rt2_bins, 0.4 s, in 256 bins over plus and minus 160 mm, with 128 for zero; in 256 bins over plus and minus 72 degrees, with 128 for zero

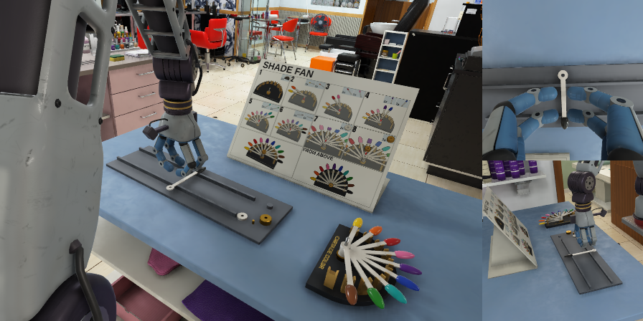R 745 232 51, 0 0 -100, 4 100 0, 13, tips 18 -15 131, 18 14 130, -18 14 130, -18 -14 130. Base. Camera 267 -215 437, 76 45 -48, 54 -84 6

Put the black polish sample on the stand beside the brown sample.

0 128 129 125 128 128 129 230 128 128 128 128 128 128 128 128 128 128 128 128 128 128 128
